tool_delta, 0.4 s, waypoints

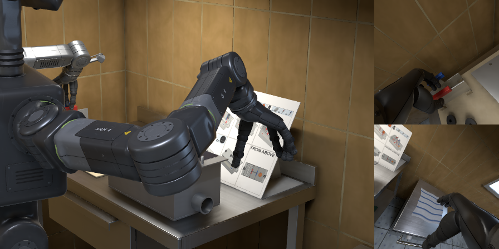R 156 448 1240, 0 100 0, 87 0 49, 96, tips 15 -12 123, 21 106 124, 4 106 125, -13 107 122, -28 104 102. L -411 571 2111, 0 100 0, 65 0 -76, 26, tips 15 -26 125, 24 -67 126, 6 -68 125, -10 -41 65, -21 -39 59. Base. Camera 723, 0 29 96, 100 -1 0

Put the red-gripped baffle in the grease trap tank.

R500500500t500500500 L500500514500500500491t500495500i500506500m501505500r500500500l500499499 B500500500
